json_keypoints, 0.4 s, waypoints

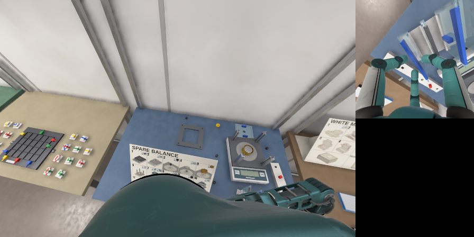R -37 -484 120, 1 0 -100, 98 -19 1, 36, tips 0 -27 152, 23 13 152, -23 13 152. Base. Camera 99 -23 875, 56 -18 -81, -30 -95 0
{"arm": {"points": [-37.5, -483.9, 239.6, -64.3, -478.5, 119.4, -9.0, -489.4, 119.8], "thumb": [0.0, -26.5, 152.1], "index": [22.9, 13.2, 152.3], "middle": [-22.9, 13.2, 152.1]}, "base": [0.0, 0.0, 0.000]}

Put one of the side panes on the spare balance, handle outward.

{"arm": {"points": [-36.4, -483.2, 234.1, -63.3, -478.1, 113.9, -7.8, -489.0, 114.3], "thumb": [0.0, -26.6, 152.1], "index": [22.6, 13.6, 152.4], "middle": [-22.5, 13.6, 152.2]}}
